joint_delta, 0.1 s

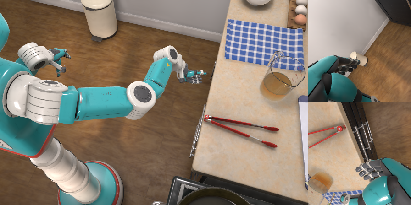R joints 42 54 -45 61 22 -68 -93, 361 -472 1059, 28 -95 -17, 0 18 -98, 39, tips 10 6 82, 14 56 83, 3 55 83, -8 56 80, -19 57 72. L joints 14 -2 -50 130 -22 -113 38, 254 -16 1091, 0 0 -100, -100 0 0, 63, tips 10 8 81, 14 -69 82, 3 -70 83, -8 -70 80, -19 -69 68. Torso joints 551. Camera -179 -458 1843, 45 13 -88, 28 -96 0

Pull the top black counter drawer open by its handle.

R504507500512505492500501t500500500i500499500m500500500r500500500 L505494500507495489493500 T476
